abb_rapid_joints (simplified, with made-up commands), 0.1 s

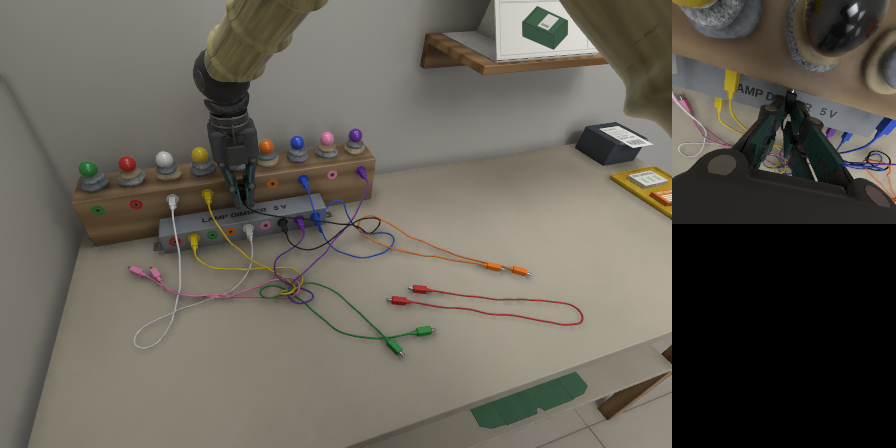R joints 125 12 -2 74 -7 -53 23, 892 -386 905, -3 1 -100, -50 -86 1, 11. Torso joints 597. Base. Camera 371 -55 1351, 48 -58 -66, -75 -66 4
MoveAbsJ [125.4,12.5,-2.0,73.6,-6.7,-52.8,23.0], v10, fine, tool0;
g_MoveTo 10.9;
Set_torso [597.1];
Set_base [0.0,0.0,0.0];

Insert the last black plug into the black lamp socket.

MoveAbsJ [124.3,12.5,-2.1,71.6,-6.7,-53.3,22.7], v80, fine, tool0;
g_MoveTo 0.0;
Set_base [-0.1,0.0,0.0];
